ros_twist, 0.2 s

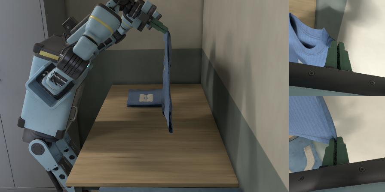R 560 -360 648, 82 0 -57, 57 -2 82, 3. L 578 301 544, 73 0 -69, 69 -1 73, 3. Base. Camera 529 -1630 831, -4 94 -34, 100 3 -3

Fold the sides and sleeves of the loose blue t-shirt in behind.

right_twist: {linear: {x: 0.095, y: -0.003, z: -0.002}, angular: {x: 0.00, y: -0.04, z: 0.01}}
right_gripper: {position: 0.001}
left_twist: {linear: {x: 0.098, y: -0.001, z: -0.007}, angular: {x: 0.00, y: -0.06, z: -0.02}}
left_gripper: {position: 0.002}
cmd_vel: {linear: {x: 0.000, y: 0.000}, angular: {z: 0.00}}
